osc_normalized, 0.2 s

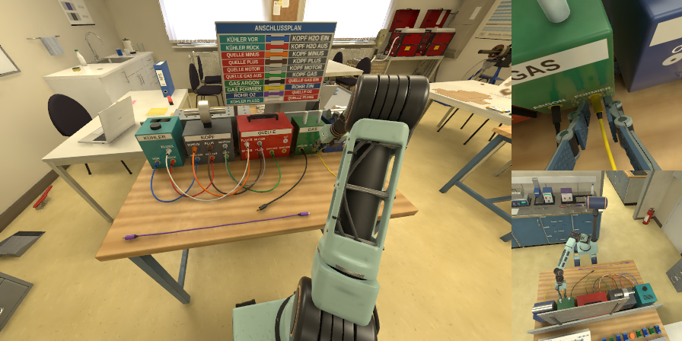R 674 -297 67, 57 0 -82, 0 -100 0, 25. Base. Head -9 41. Camera 4 122 546, 74 -11 -66, -15 -99 0

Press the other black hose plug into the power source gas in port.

[-0.133, 0.041, 0.172, 0.001, 0.000, 0.070, 0.64, 0.000, 0.000, 0.000, 0.000, 0.000]
